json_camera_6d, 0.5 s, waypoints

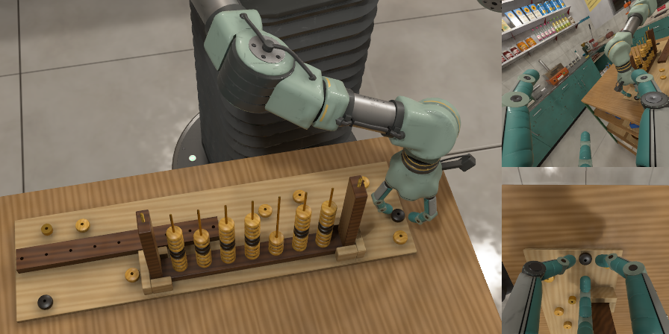R 268 67 1301, -1 53 85, -33 80 -50, 35, tips 0 -25 146, 22 13 147, -22 13 147. L 508 -197 1155, -49 77 -40, -87 -40 29, 142, tips 0 82 147, 71 -41 147, -71 -41 147. Camera 2013, 0 -53 -85
{"right": {"position": [0.268, 0.067, 1.301], "rotation": [0.945, 0.281, -0.170, -0.328, 0.799, -0.504], "gripper": 0.035, "thumb": [0.000, -0.025, 0.146], "index": [0.022, 0.013, 0.147], "middle": [-0.022, 0.013, 0.147]}, "left": {"position": [0.508, -0.197, 1.155], "rotation": [-0.063, -0.492, -0.868, -0.872, -0.397, 0.288], "gripper": 0.142, "thumb": [0.000, 0.082, 0.147], "index": [0.071, -0.041, 0.147], "middle": [-0.071, -0.041, 0.147]}}

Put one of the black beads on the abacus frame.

{"right": {"position": [0.267, 0.085, 1.329], "rotation": [0.944, 0.279, -0.174, -0.329, 0.801, -0.501], "gripper": 0.035, "thumb": [0.000, -0.025, 0.146], "index": [0.022, 0.013, 0.147], "middle": [-0.022, 0.012, 0.147]}, "left": {"position": [0.508, -0.197, 1.155], "rotation": [-0.063, -0.493, -0.868, -0.872, -0.395, 0.287], "gripper": 0.142, "thumb": [0.000, 0.082, 0.147], "index": [0.071, -0.041, 0.147], "middle": [-0.071, -0.041, 0.147]}}
